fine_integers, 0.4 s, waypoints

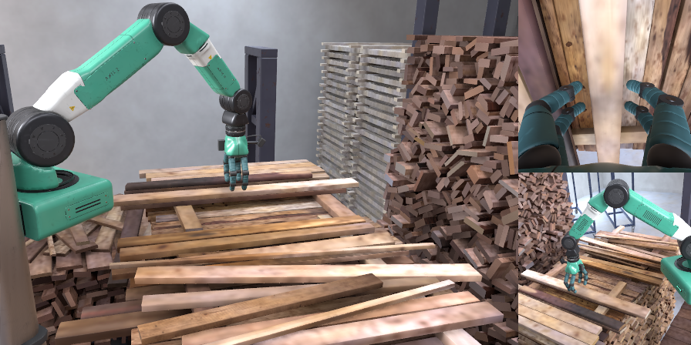R 573 -170 93, 2 1 -100, -72 -70 -2, 63, tips 18 -40 146, 18 40 146, -18 39 146, -18 -39 146. Camera -522 -881 542, 83 47 -31, 50 -86 2
57312,-16979,9302,-28767,12123,-189,6314,1841,-3953,14626,1842,3961,14598,-1842,3920,14598,-1842,-3925,14615

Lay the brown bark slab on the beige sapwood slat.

61247,-12206,12589,-28889,12019,-121,4756,1841,-3071,14629,1842,2669,14553,-1842,2628,14553,-1842,-2680,14520
